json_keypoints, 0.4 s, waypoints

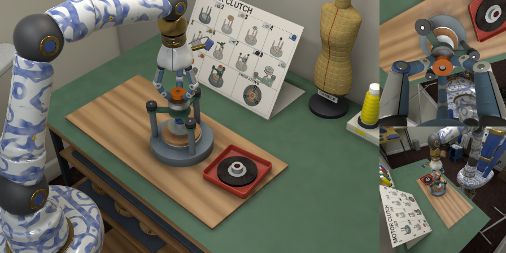R 517 -11 996, 0 0 -100, -78 -62 0, 33, tips 0 -25 146, 21 12 146, -22 12 146. Base. Camera -227 -881 1872, 50 56 -66, 71 -70 -5
{"arm": {"points": [517.1, -11.3, 1116.4, 537.8, 5.7, 996.4, 496.0, -27.5, 996.3], "thumb": [0.0, -24.5, 146.1], "index": [20.8, 12.3, 146.1], "middle": [-22.3, 12.2, 146.2]}, "base": [0.0, 0.0, 0.000]}

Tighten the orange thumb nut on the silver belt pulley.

{"arm": {"points": [516.5, -11.2, 1117.8, 544.3, -3.6, 997.8, 488.6, -18.4, 997.8], "thumb": [0.0, -27.5, 146.5], "index": [22.2, 12.7, 146.3], "middle": [-23.5, 12.5, 146.5]}, "base": [0.1, 0.1, 0.000]}
